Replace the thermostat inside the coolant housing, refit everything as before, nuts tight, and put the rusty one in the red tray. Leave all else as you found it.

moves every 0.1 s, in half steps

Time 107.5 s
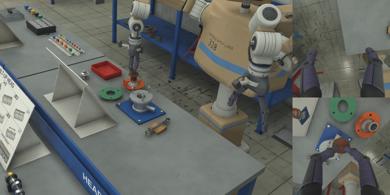C532 R494695621500600500537500593012t500485645i500514646e504604668 L586645463500600500450500586126t500575646i500426647e635572490

R447504599
R445504601e513508566
R443504599
R446504597
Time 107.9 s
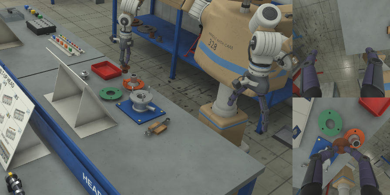C532 R482696642501600500537500593012t500485645i500514646e507606684 L586645463500600500450500586126t500575646i500426647e636572490

R446504597
R446504597
R445502599
R446502597
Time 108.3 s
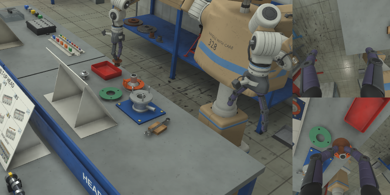C532 R470697663501600500537500593012t500485645i500514646e510610693 L586645463500600500450500586126t500575646i500426647e636572490

R445502599
R446502597
R446506593
R450514586e477532465
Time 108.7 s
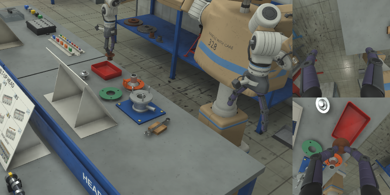C532 R458699683501600500537500593012t500485645i500514646e509612693 L586645463500600500450500586126t500575646i500426647e636572490

R462532566e475546460
R478556540e478556467
R491562516
R499556504
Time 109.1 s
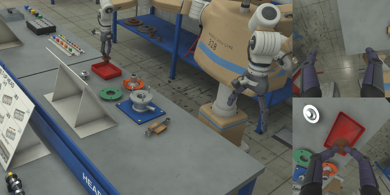C532 R453711691501600500537500593012t500485645i500514646e505622687 L586645463500600500450500586126t500575646i500426647e636572490

R502536498
hold
hold
hold
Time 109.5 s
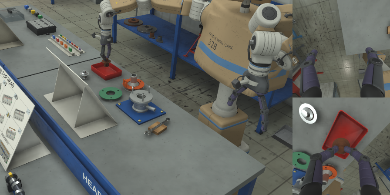C532 R453714691500600500537500593012t500485645i500514646e505625686 L586645463500600500450500586126t500575646i500426647e636572490

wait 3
R504496499
R507496497
R507496495
hold
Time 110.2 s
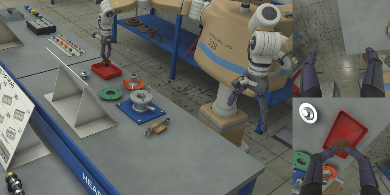C532 R454715691500600500537500593012t500485645i500514646e505625687 L586645463500600500450500586126t500575646i500426647e636572490

hold
hold
R502510509
R503524515
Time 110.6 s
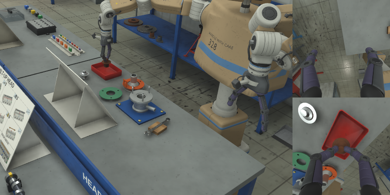C532 R453716692500600500537500593012t500485645i500514646e505626687 L586645463500600500450500586126t500575646i500426647e636572490

R503536513
R503540505
R504534501
R504526499
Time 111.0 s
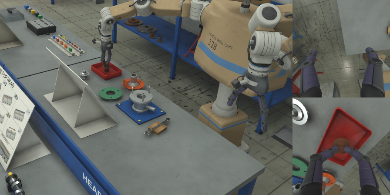C532 R453725693501600500537500593012t500485645i500514646e505632684 L586645463500600500450500586126t500575646i500426647e636572490

R504512499
hold
R504496499
hold
Rt500511496i500484494
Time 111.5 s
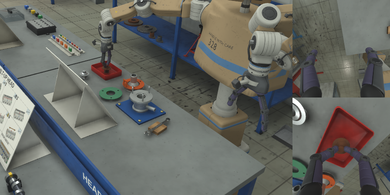C532 R453726693500600500537500593012t500485645i500514646e505633684 L586645463500600500450500586126t500575646i500426647e636572490

R504498499t500504498i500495498
Rt500499500i500501500
Rt500497500i500503500
R502492500t500495500i500504500
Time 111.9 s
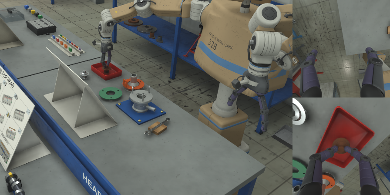C532 R453726693500600500537500593016t500483646i500516647e505633684 L586645463500600500450500586126t500575646i500426647e636572490

R502478500t500491500i500509500
R501460496t500494500i500507500
R492450490501502504500
R478450479504500511500
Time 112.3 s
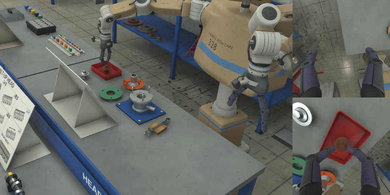C532 R452720692499600501537500593031t500476646i500523647e505629685 L586645463500600500450500586126t500575646i500426647e636572490

R458462465508500520500
R442470454511500527500
R433474448512500529500
R430474445512500531500
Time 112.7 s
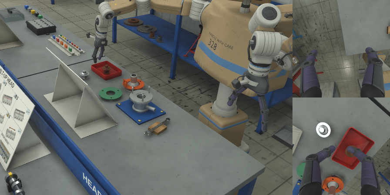C532 R440714684482598508537500593031t500476646i500524647e504625682 L586645463500600500450500586126t500575646i500426647e635572490

R433478448512500531500
R442484454510500529500
R456500465508500522500
R472518478505500515500
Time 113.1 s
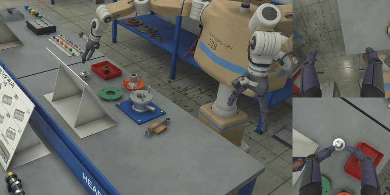C532 R426711674464592515537500593031t500476646i500524647e502626675 L586645463500600500450500586126t500575646i500426647e636572490

R488530489
R498530498
R502518500
R504504501
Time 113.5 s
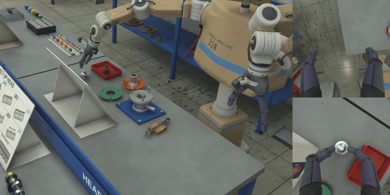C532 R424717673461591516537500593031t500476646i500524647e501631671 L586645463500600500450500586126t500575646i500426647e636572490

hold
hold
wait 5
R506496501
hold
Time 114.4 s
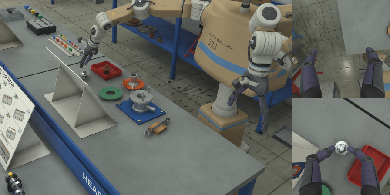C532 R424718673461591516537500593031t500476646i500524647e501631672 L586645463500600500450500586126t500575646i500426647e636572490

hold
R504496501
hold
R506498501
R508510502
R507522504
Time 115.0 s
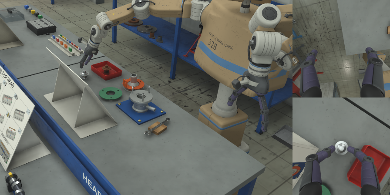C532 R424719673461591516537500593031t500476646i500524647e501632672 L586645463500600500450500586126t500575646i500426647e636572490

R507532504
R506534501
R506530499
R506522499
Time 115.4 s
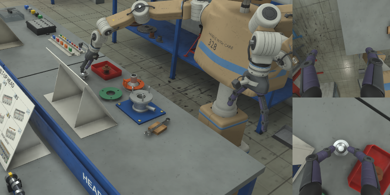C532 R425726673461591516537500593031t500476646i500524647e502637669 L586645463500600500450500586126t500575646i500426647e636572490

R506510501
R504500501
hold
hold
Rt500504500i500495500
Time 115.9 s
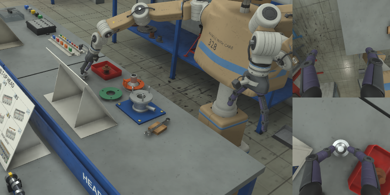C532 R425728673461591516537500593031t500476646i500524647e502639669 L586645463500600500450500586126t500575646i500426647e636572490

hold
Rt500504500i500495500
Rt500504500i500495500
Rt500504500i500495500
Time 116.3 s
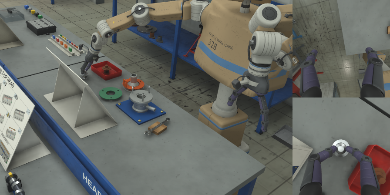C532 R425728673461591516537500593021t500481646i500518647e502639669 L586645463500600500450500586126t500575646i500426647e636572490

Rt500504500i500495500
Rt500504500i500495500
Rt500499500i500499499
Rt500505498i500491496
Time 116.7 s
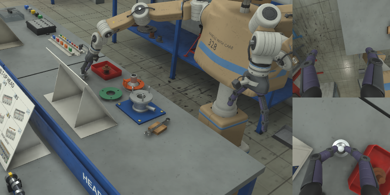C532 R425728673461591516537500593016t500483646i500515647e502639669 L586645463500600500450500586126t500575646i500426647e636572490

Rt500511495i500483492
R504492499t500515493i500479490
R504472499i500480491
R504448501
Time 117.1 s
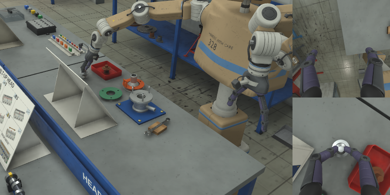C532 R425725673461591515537500593012t500485645i500514646e502637670 L586645463500600500450500586126t500575646i500426647e636572490

R506420501t500513495
R506400499
R509394496
R517400489500504498500
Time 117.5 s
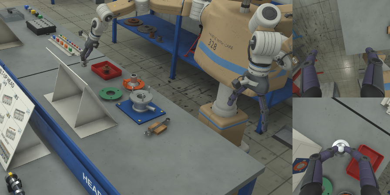C532 R425705673461591515537500593012t500485645i500513646e502624677 L586645463500600500450500586126t500575646i500426647e636572490

R536426473500510498500
R554454454498514498500
R572474439498520498500
R582486429499522496500
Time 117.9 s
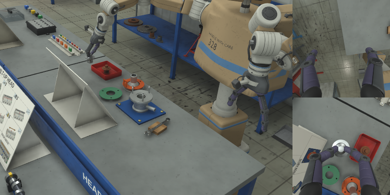C532 R437697662463591519547501588012t500485645i500513646e504617680 L586645463500600500450500586126t500575646i500426647e636572490

R587490424499524496500
R587492422499524496500e492478449
R587492424500524498500e494464438
R587492424500524498500e497458424
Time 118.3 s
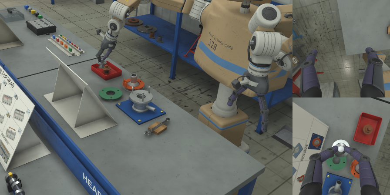C532 R455695646468592524561501579012t500485645i500513646e503612673 L586645463500600500450500586126t500575646i500426647e635572490

R587492424501524496500e501458414
R587492424501524496500e507460407
R589492424500526498500e514460399
R589492424500526498500e521464398
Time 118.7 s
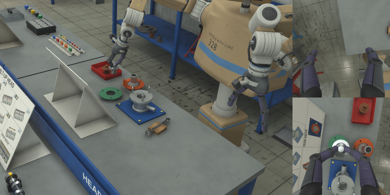C532 R472694630473592529574500568012t500485645i500513646e504603655 L586645463500600500450500586126t500575646i500426647e636572490

R589492424500526498500e527472399
R589492424500524498500e532478400
R587492426502524498500e538486402
R587494426502524498500e544490405
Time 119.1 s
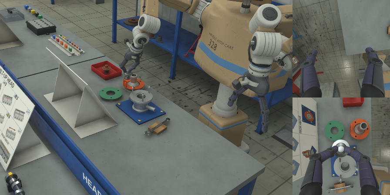C532 R490693615478591535584500554012t500485645i500513646e511597636 L586645463500600500450500586126t500575646i500426647e636572490

R584496427502524500500e547496410
R579498430502522500500e550500416
R566518446500518500500e543514427
R544542464500512500500
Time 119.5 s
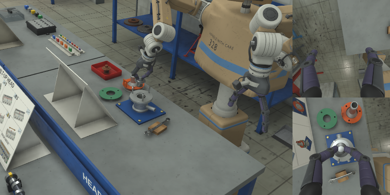C532 R505695601482591539591500541012t500485645i500513646e521597618 L587645462500600500450500586126t500575646i500426647e636572490

R522568484
R509582496
R504574503498502500500
R504552503
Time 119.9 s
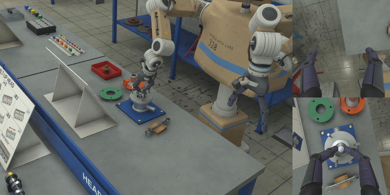C532 R507711599484591539592499539012t500485645i500513646e520609612 L586645463500600500450500586126t500575646i500426647e635572490

R504526503
hold
hold
hold
hold
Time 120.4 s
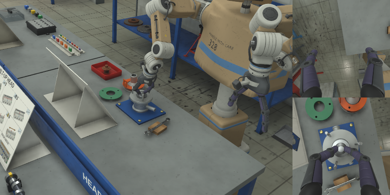C532 R507713599484591539592500539012t500485645i500513646e520612612 L586645463500600500450500586126t500575646i500426647e636572490

hold
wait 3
R497498505
hold
hold
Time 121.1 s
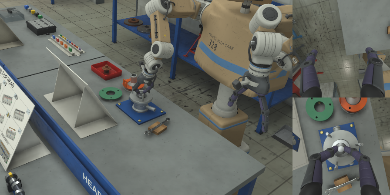C532 R506713600484591539592500539012t500485645i500513646e520612612 L586645463500600500450500586126t500575646i500426647e636572490

hold
R501502506
R498506508
R497508505
R498504502
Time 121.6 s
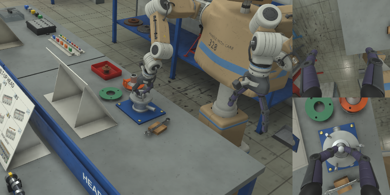C532 R506714600484591539592500539012t500485645i500514646e519612612 L586645463500600500450500586126t500575646i500426647e636572490

R500504500
R502504500
R504504501
R505504503
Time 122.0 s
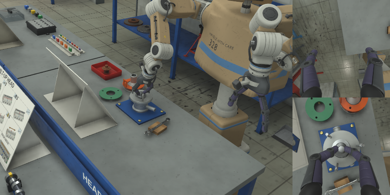C532 R506714600483591539592500539012t500485645i500514646e520613612 L586645463500600500450500586126t500575646i500426647e635572490

R505504505
R505504507
R503504507
R500504508
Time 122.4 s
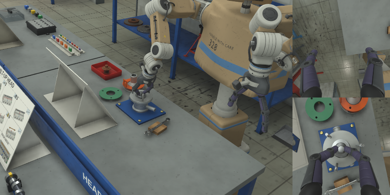C532 R506714600483591539592501539012t500485645i500514646e519612612 L586645462500600500450500586126t500575646i500426647e635572490

R499504506
hold
R499504504
R500504502
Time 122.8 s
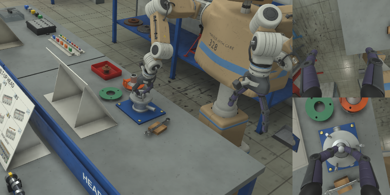C532 R506714600483591539592500539012t500485645i500514646e519613612 L587645463500600500450500586126t500575646i500426647e635572490

hold
R503502505
hold
hold
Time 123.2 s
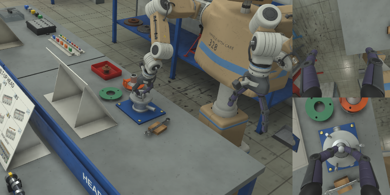C532 R506714600483591539592500539012t500485645i500514646e519612612 L586645463500600500450500586126t500575646i500426647e635572490

hold
R503500505
R504498503
R505498503
R506498501
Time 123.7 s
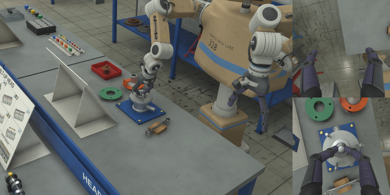C532 R506714600483591539592500539012t500485645i500514646e519612612 L586645463500600500450500586126t500575646i500426647e635572490

hold
hold
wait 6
R501500504
hold
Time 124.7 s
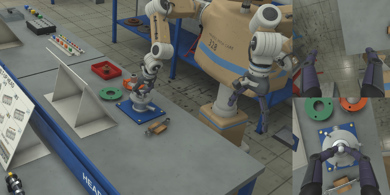C532 R507714600484591539592500539012t500485645i500514646e520613612 L586645463500600500450500586126t500575646i500426647e636572490

R501500504
hold
hold
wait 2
Rt500507497i500490496
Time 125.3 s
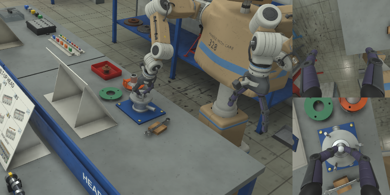C532 R507714600484591539592500539012t500485645i500514646e520613612 L586645463500600500450500586126t500575646i500426647e636572490

R502498502t500501500i500499500
Rt500498500i500502500
R502494502t500496500i500504500
R501476504t500492500i500508500
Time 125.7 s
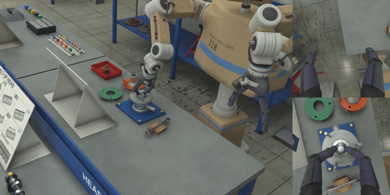C532 R507714600484591539592500539019t500481645i500517646e520613612 L586645463500600500450500586126t500575646i500426647e636572490

R501458504t500493500i500508500
R501454504t500496500
R502458502
R501474504
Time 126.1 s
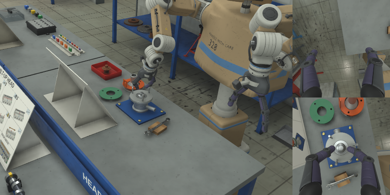C532 R507705600483591538592500539031t500476646i500524646e520606614 L586645463500600500450500586126t500575646i500426647e636572490

hold
hold
hold
R492496509498496498500t500487500i500513500
R484492517497490493500t500475500i500525500
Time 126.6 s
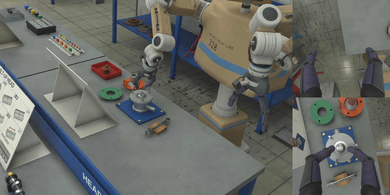C532 R506705600484591538591499540037t500473646i500526646e519605615 L586645463500600500450500586126t500575646i500426647e636572490

R474494525496486491500t500468500i500534500
R468498528494484491500t500465500i500538500
R463500531492482490500t500476501i500524501e468500549
R463500531492480488500t500485500i500515499e464506556
